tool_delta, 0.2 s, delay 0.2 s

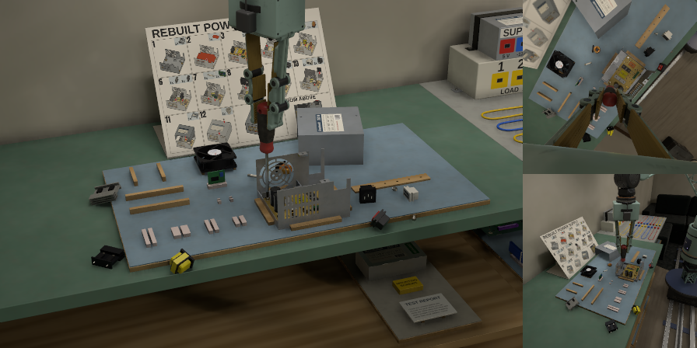R -10 605 1417, -3 100 -1, 70 1 -71, 30. Base. Camera 816, -2 46 89, 100 3 0

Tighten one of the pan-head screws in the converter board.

R499501497501501548491 B500500500
